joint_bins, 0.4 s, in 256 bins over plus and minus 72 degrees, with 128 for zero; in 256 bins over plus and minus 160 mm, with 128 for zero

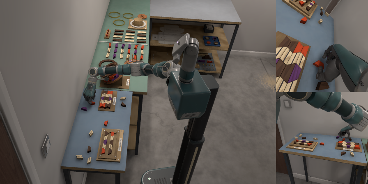R joints 38 51 -33 46 99 -75 -91, 536 -434 27, 1 1 -100, 44 90 2, 18, tips 17 24 106, 17 70 108, 6 44 74, -10 41 66, -22 39 59. Torso joints 826. Base. Camera 570 1023 1433, -18 -72 -67, -98 20 5

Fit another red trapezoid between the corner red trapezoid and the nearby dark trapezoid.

128 126 128 124 128 129 124 24 128 128 128 128 124 128 128 128 128 128 128 128 128 128 128 128 128 128 128
